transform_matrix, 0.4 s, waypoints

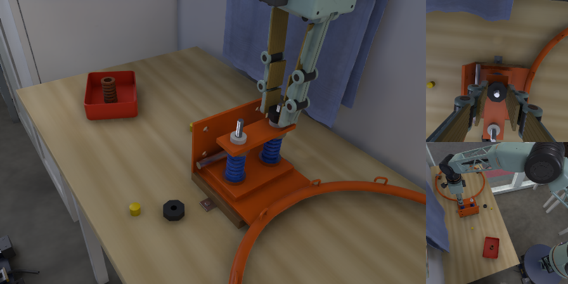R 690 756 160, 0 0 -100, 100 -7 0, 34. Camera 1007 358 465, -61 50 -62, 60 80 5
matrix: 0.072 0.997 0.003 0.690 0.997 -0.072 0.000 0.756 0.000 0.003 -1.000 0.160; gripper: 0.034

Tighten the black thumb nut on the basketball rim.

matrix: 0.488 0.873 0.002 0.690 0.873 -0.488 -0.001 0.756 0.000 0.003 -1.000 0.161; gripper: 0.000
